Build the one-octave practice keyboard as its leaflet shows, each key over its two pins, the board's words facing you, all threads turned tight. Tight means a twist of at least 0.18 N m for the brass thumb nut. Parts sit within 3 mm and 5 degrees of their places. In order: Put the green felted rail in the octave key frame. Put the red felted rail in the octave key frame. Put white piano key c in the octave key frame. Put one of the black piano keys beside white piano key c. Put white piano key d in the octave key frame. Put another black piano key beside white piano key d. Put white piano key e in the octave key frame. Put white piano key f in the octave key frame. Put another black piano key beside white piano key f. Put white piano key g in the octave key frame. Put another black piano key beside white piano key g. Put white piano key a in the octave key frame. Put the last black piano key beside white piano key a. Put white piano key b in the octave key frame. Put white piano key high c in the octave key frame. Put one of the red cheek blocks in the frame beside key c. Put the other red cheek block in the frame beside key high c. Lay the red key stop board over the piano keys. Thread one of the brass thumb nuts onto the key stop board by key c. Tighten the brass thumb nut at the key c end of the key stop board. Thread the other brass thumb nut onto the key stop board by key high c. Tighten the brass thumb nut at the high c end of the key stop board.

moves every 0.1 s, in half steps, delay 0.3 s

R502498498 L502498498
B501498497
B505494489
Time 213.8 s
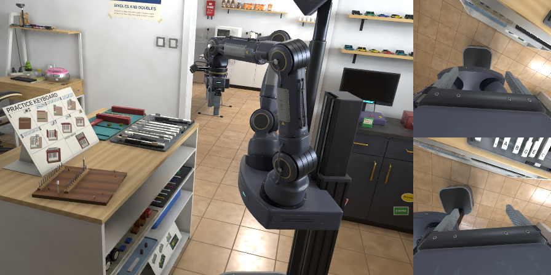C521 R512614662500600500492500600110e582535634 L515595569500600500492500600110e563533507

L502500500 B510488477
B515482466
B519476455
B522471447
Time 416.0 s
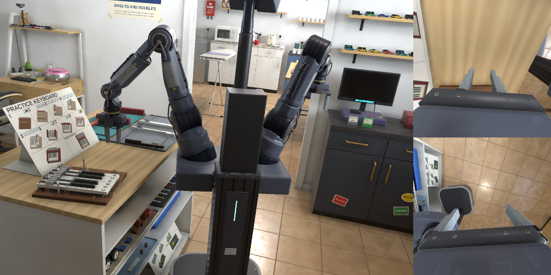C521 R641613671500600500600500506110e611535602 L416652617502600499598498480038e462536595

L580500594502504498500
L579500592502504498500
L575500587499504496500
L570500581499504496500
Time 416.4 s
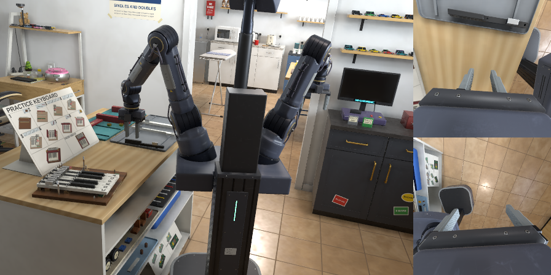C521 R641613671500600500600500506110e611535602 L431652635502600499597498477038e462536593

L560500568
L548500556502502498500
L536500541
L524500527502502498500
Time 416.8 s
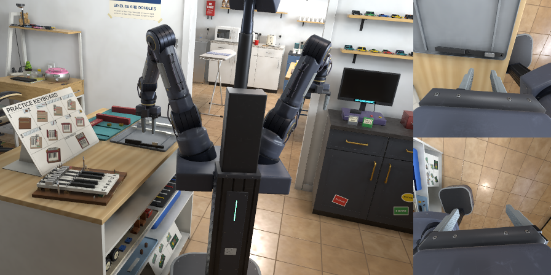C521 R641614671500600500600500506110e611535602 L446652652503600499596497474038e459536601

L512498512
hold
hold
hold
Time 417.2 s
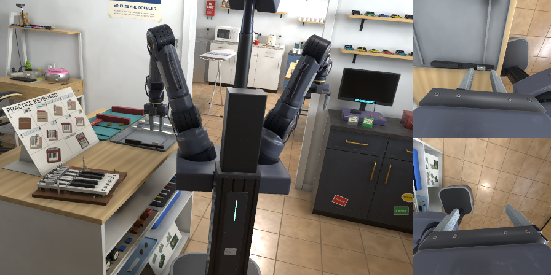C521 R641614671500600500600500506110e611535602 L451652659504600499596496472038e459536606

hold
hold
L498500498
hold
L498500498
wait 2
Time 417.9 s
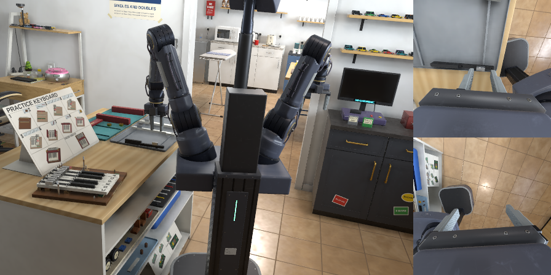C521 R641614671500600500600500506110e611535602 L451652659504600500596496473038e459536606

hold
B494502500
B486506500
B483507500
B489504500
hold
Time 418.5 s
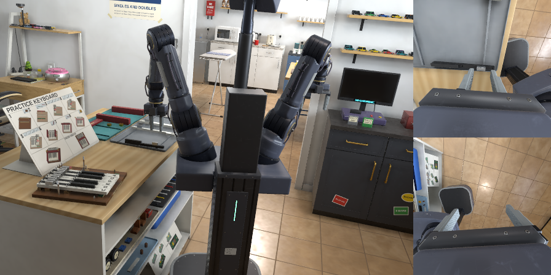C521 R641614670500600500600500506110e610535599 L451652658504600499596496473038e458536603

hold
hold
hold
hold
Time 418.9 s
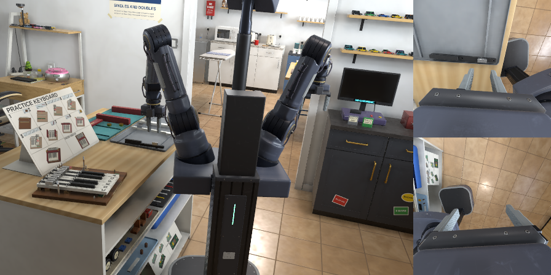C521 R640614666500600500600500506110e610535597 L449652654504600500596496473038e457536601

L500500498
hold
hold
L502516498
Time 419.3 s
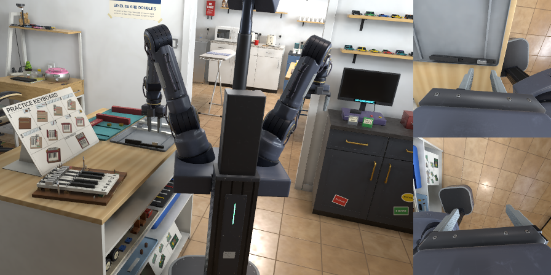C521 R640614666500600500600500506110e610535597 L449652654504600500596496472038e457536601

L502532498
L500536498
L500530498
L502522498
L502514498
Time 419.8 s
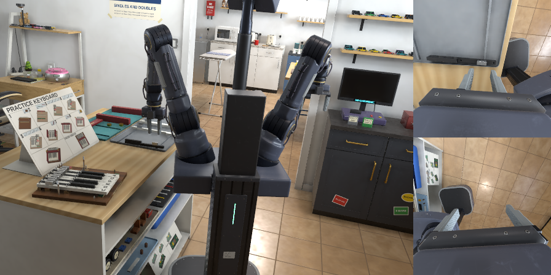C521 R640614666500600500600500506110e610535597 L449657654504600499596496472038e457537607

L500506498
hold
hold
L500500500
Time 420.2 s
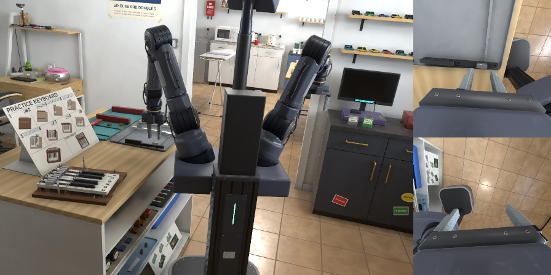C521 R640614666500600500600500506110e610535597 L449661653504600499596496473038e456537611

hold
hold
hold
L500510500
L500522500
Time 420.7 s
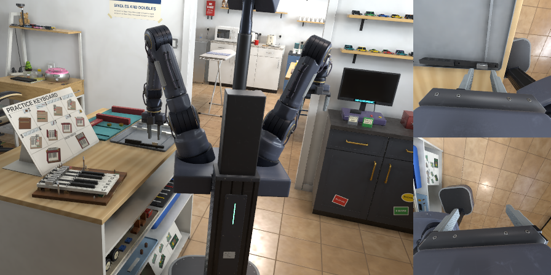C521 R640614666500600500600500506110e610535597 L449661654504600500596496473038e456538611

L502528498
L502526498
L502524498
L502518500
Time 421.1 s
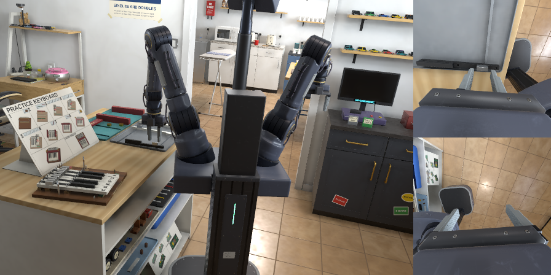C521 R640614666500600500600500506110e610535597 L450665654504600500596496472038e455539616

L500510500
L500502498
hold
hold
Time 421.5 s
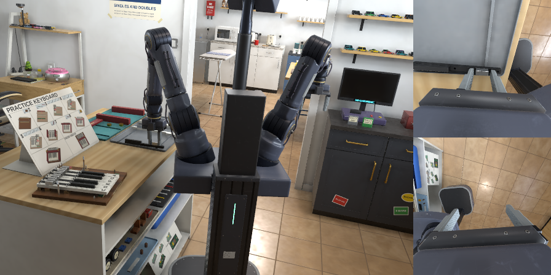C521 R640614666500600500600500506110e610535597 L450669654504600500596496472038e455540621

L500498498500500500462
hold
hold
L500500500
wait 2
